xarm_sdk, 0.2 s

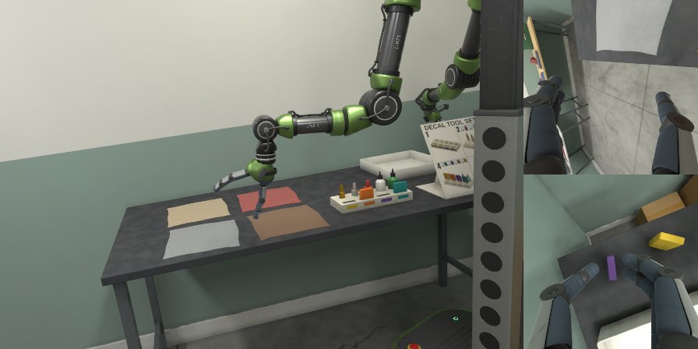R 503 -609 931, -31 -41 -86, -80 60 0, 33, tips 0 -26 146, 12 25 147, -12 25 147. L 337 695 971, 34 62 -70, -33 -62 -71, 126, tips 0 75 145, 12 -74 147, -12 -74 147. Base. Camera -679 1208 1331, 83 -50 -25, -54 -84 -12
right.set_servo_cartesian([503.3, -609.4, 930.7, -179.9, -30.6, -127.0])
right.set_gripper_position(224)
right.move_thumb(0.0, -25.6, 145.9)
right.move_index(11.5, 24.7, 146.8)
right.move_middle(-11.5, 24.7, 146.9)
left.set_servo_cartesian([336.9, 695.2, 971.4, -134.7, -0.3, -28.5])
left.set_gripper_position(850)
left.move_thumb(0.0, 75.2, 145.4)
left.move_index(11.5, -74.1, 146.5)
left.move_middle(-11.5, -74.1, 146.5)
base.move(0.0, 0.0, 0.0)

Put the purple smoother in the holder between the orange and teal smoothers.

right.set_servo_cartesian([503.0, -609.8, 911.0, -179.9, -30.6, -127.0])
right.set_gripper_position(223)
right.move_thumb(0.0, -25.5, 145.9)
right.move_index(11.5, 24.2, 146.7)
right.move_middle(-11.5, 24.6, 146.8)
left.set_servo_cartesian([337.0, 695.2, 971.8, -134.8, -0.3, -28.5])
base.move(-0.1, 0.2, 0.0)
